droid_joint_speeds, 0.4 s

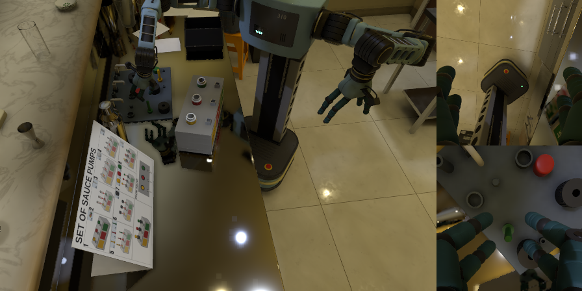R joints 101 56 -114 89 -98 86 34, 512 -387 115, -2 -30 -95, -100 2 1, 33, tips 18 -25 131, 19 25 131, -19 24 131, -19 -24 131. L joints 126 72 -101 99 -75 112 -15, 423 379 337, 0 0 -100, 73 -69 0, 112, tips 19 66 131, 19 -66 131, -19 -66 131, -19 66 131. Torso joints 690. Base. Camera 1162 379 1000, -52 -31 -80, -51 86 0

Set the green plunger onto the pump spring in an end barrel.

[0.02, -0.02, -0.04, -0.01, 0.02, -0.02, 0.00, 0.70, 0.000, 0.000, 0.000, 0.000, 0.000, 0.000, 0.000, 0.000, 0.000, 0.000, 0.000, 0.000, 0.00, -0.01, 0.00, -0.01, 0.00, 0.00, 0.00, 0.00, 0.000, 0.000, 0.000, 0.000, 0.000, 0.000, 0.000, 0.000, 0.000, 0.000, 0.000, 0.000, -0.001, 0.000, 0.000, 0.000]
